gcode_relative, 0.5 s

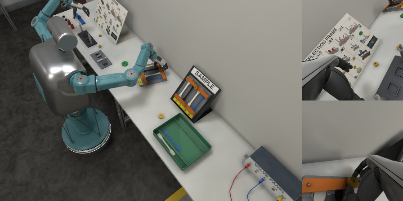R 684 -266 31, 0 -1 -100, 53 -85 1, 14, tips 17 26 107, 18 65 108, 7 44 67. L 428 503 171, 0 0 -100, -94 33 0, 96, tips 15 12 123, 21 -106 124, 4 -106 125. Base. Camera -34 -1134 1281, 32 45 -83, 81 -59 0

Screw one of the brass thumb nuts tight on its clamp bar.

T1 G91 G1 X1.3 Y-0.2 Z-1.0 A0.5 B0.2 C57.1 S19.3
T1 M100 (thumb) 0.1 -1.3 -0.8
T1 M100 (index) -1.0 3.7 -0.3
T1 M100 (middle) 0.0 0.0 6.3
